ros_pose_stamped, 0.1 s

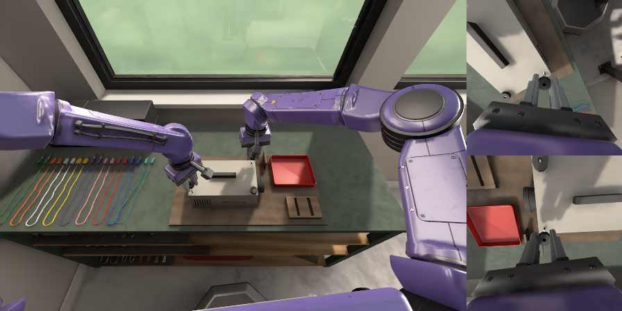R 566 -123 164, 0 0 -100, -3 100 0, 23. L 464 100 165, 0 0 -100, -68 74 0, 23. Base. Head -6 52. Camera 126 -7 727, 62 -6 -78, -10 -100 0
right_pose: {position: {x: 0.5656, y: -0.1227, z: 0.1643}, orientation: {x: 0.017, y: -1.000, z: -0.001, w: 0.000}}
right_gripper: {position: 0.0233}
left_pose: {position: {x: 0.4642, y: 0.1002, z: 0.1648}, orientation: {x: -0.363, y: 0.932, z: -0.001, w: 0.000}}
left_gripper: {position: 0.0234}
base: {forward: 0.0000, left: 0.0000, turn_left: 0.000}
head: {pan: -0.100, tilt: 0.900}

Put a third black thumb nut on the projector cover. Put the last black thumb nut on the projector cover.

right_pose: {position: {x: 0.5648, y: -0.1227, z: 0.1552}, orientation: {x: 0.017, y: -1.000, z: -0.001, w: 0.000}}
right_gripper: {position: 0.0173}
left_pose: {position: {x: 0.4644, y: 0.1002, z: 0.1556}, orientation: {x: -0.363, y: 0.932, z: -0.001, w: 0.000}}
left_gripper: {position: 0.0173}
